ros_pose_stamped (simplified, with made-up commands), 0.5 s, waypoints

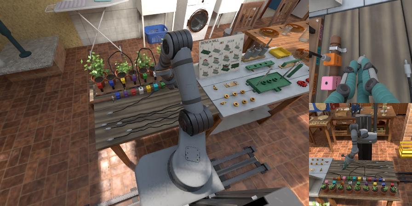R 592 -218 92, 21 -55 -81, -81 -56 18, 10. Base. Head -17 54. Camera 10 148 790, 56 -17 -81, -29 -96 0
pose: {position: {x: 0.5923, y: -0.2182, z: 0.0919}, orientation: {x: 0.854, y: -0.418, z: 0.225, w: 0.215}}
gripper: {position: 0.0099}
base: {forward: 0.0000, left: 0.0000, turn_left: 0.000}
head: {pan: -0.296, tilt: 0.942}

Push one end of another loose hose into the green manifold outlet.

pose: {position: {x: 0.6118, y: -0.1789, z: 0.1037}, orientation: {x: 0.736, y: -0.621, z: 0.266, w: 0.036}}
gripper: {position: 0.0001}
base: {forward: 0.0000, left: -0.0001, turn_left: 0.000}
